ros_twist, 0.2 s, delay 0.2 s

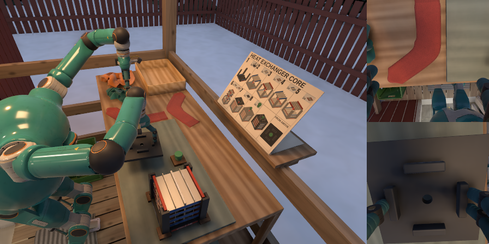R 466 -95 112, 1 0 -100, -100 2 -1, 101, tips 0 -61 146, 12 58 147, -12 58 147. L 439 207 244, 0 0 -100, 0 -100 0, 126, tips 0 75 145, 12 -74 147, -12 -74 147. Camera 436 -808 770, 23 75 -61, 96 -26 4

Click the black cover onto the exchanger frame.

right_twist: {linear: {x: 0.060, y: -0.181, z: 0.132}, angular: {x: -0.03, y: 0.00, z: 0.08}}
right_gripper: {position: 0.086}
right_thumb: {thumb_x: 0.000, thumb_y: 0.000, thumb_z: 0.000}
right_index: {index_x: 0.000, index_y: 0.000, index_z: 0.000}
right_middle: {middle_x: 0.000, middle_y: 0.000, middle_z: 0.000}
left_twist: {linear: {x: 0.000, y: 0.000, z: 0.000}, angular: {x: 0.00, y: 0.00, z: 0.00}}
left_gripper: {position: 0.126}
left_thumb: {thumb_x: 0.000, thumb_y: 0.000, thumb_z: 0.000}
left_index: {index_x: 0.000, index_y: 0.000, index_z: 0.000}
left_middle: {middle_x: 0.000, middle_y: 0.000, middle_z: 0.000}
